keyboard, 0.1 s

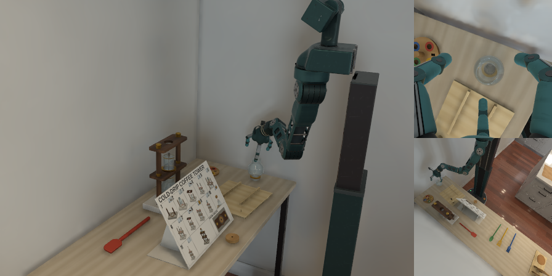R 293 922 2283, -9 90 42, 77 33 -54, 112, tips 0 -64 153, 55 32 153, -56 32 153. Base. Camera 1094, 1 35 94, 100 -3 0

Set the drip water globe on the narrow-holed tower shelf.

> f2
